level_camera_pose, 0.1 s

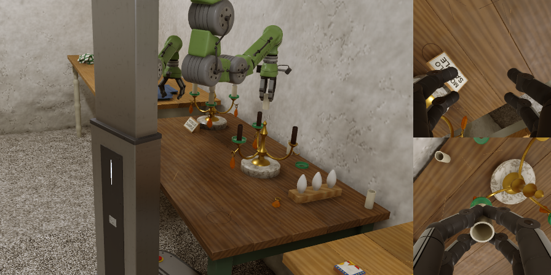R 279 434 1712, 1 100 0, -31 0 -95, 0, tips 19 -5 146, 18 7 146, -18 7 146, -18 -6 146. L -148 534 2053, 0 100 0, -98 0 20, 63, tips 19 40 147, 18 -39 146, -18 -40 147, -18 40 146. Base. Camera 722, 2 34 94, 100 -5 0
R570609678501600500469500405000t500500500i500500500m500500500r500500500 L463634763500600500402500520063t500500500i500500500m500500500r500500500 B500500500

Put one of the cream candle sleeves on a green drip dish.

R565609680500600500467500406000t499508496i500488494m500488494r500511495 L463633763500600500402500520064t500499500
